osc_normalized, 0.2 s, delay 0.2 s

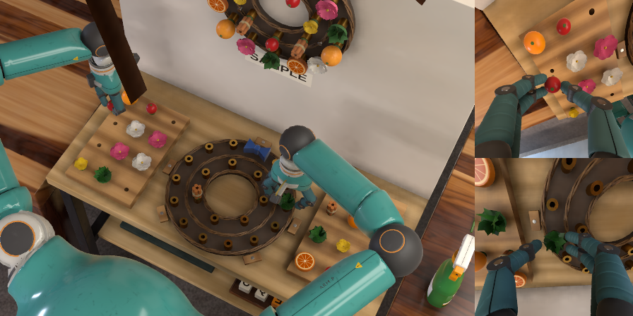R 505 -130 880, 0 1 -100, 0 100 1, 36, tips 0 -27 145, 12 25 146, -12 27 146. L 508 325 926, 0 0 -100, -50 -87 0, 19, tips 0 18 145, 12 -18 147, -12 -17 146. Base. Camera -286 -397 2428, 46 23 -86, 47 -88 2

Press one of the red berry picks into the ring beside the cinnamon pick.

[0.087, -0.084, 0.093, 0.000, -0.025, 0.076, 0.27, 0.000, -0.018, 0.003, 0.000, 0.021, 0.003, 0.000, 0.018, 0.003, -0.098, -0.279, 0.013, 0.000, 0.000, 0.000, 0.93, 0.000, -0.011, -0.003, 0.000, 0.008, -0.004, 0.000, 0.006, 0.001, 0.000, 0.000, 0.000]
